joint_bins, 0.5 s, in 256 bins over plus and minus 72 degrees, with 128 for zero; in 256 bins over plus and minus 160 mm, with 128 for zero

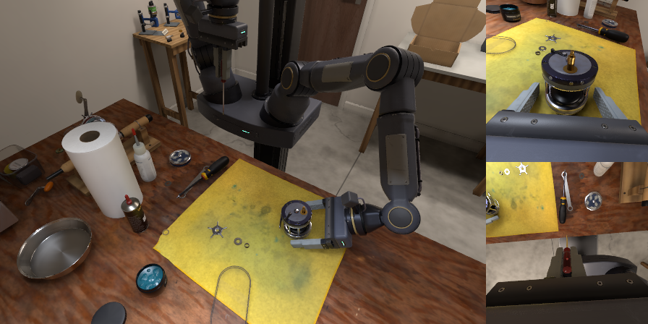R joints -43 33 21 73 -25 92 -115, 353 102 287, 9 0 -100, -1 -100 0, 11. L joints 53 46 8 71 34 82 52, 474 414 21, 29 -83 -48, -93 -36 6, 93. Torso joints 529. Base. Camera 863 514 594, -60 -41 -69, -56 83 0

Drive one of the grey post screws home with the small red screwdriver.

128 128 128 128 128 128 128 0 128 128 128 128 128 128 128 122 128 128 128 128
